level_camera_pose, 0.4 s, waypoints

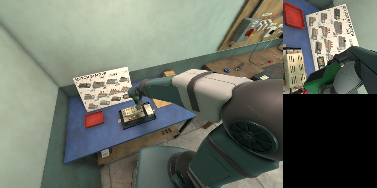R -28 551 404, 22 95 20, -79 6 61, 36, tips 13 21 124, 24 71 126, 7 73 126. Base. Camera 805, 0 78 62, 100 0 0
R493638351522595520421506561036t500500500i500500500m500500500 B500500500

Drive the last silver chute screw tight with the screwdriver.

R493636350523595522419506559021t506538486i497480494m499480492
